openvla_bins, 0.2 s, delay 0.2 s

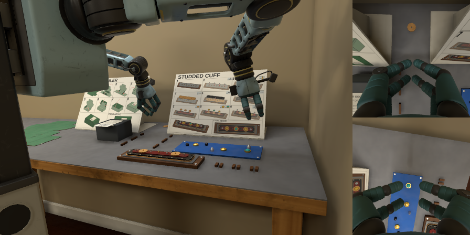R 253 5 751, 30 95 13, -25 21 -94, 26, tips 19 -21 109, 19 21 109, -19 21 109, -19 -21 109. L -116 -27 1091, 19 85 49, 91 3 -41, 3, tips 19 12 129, 19 -7 127, -19 -9 128, -19 9 128. Base. Camera 293, -6 -98 -20

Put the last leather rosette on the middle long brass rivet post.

128 128 128 128 128 128 59 128 128 128 128 128 128 128 128 128 128 128 128 142 132 159 128 128 128 44 128 128 128 128 128 128 128 128 128 128 128 128 128 128 128
